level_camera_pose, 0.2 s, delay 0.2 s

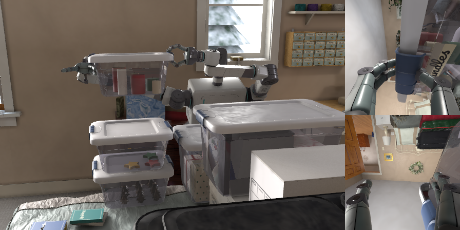R -438 243 1696, 3 0 -100, 100 4 3, 126, tips 0 -75 145, 12 74 147, -12 73 148. L -17 183 1819, -95 -9 -31, -8 100 -5, 24, tips 0 22 143, 12 -18 145, -12 -19 145. Camera 911, 0 26 96, 100 1 0
R390561674503500400600504503126t500500500i500500500m500500500 L496546705405491469492600495024t500500500i500500500m500500500

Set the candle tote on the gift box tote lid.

R391550674504499400600501504126m500518491 L495537704405492469493600496009t500477490i500517494m500518494
